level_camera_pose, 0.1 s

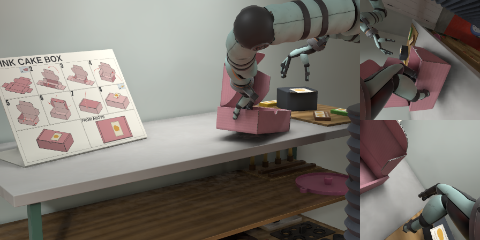R 383 228 1859, -9 100 0, -84 -8 54, 69, tips 13 -2 105, 17 80 107, 3 80 105. L 165 306 1586, -37 87 33, -65 1 -76, 9, tips 13 -26 105, 19 -47 105, 4 -48 106. Base. Camera 385, 0 20 98, 100 2 0
R596557715491600500416492554069t500500500i500500500m500500500 L541576646463587533435501424009t500500500i500500500m500500500 B500500500

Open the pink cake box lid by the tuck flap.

R601560715492600500412493548070i500504498 L543570642468589534440509420014t500504499i500495499m500494499
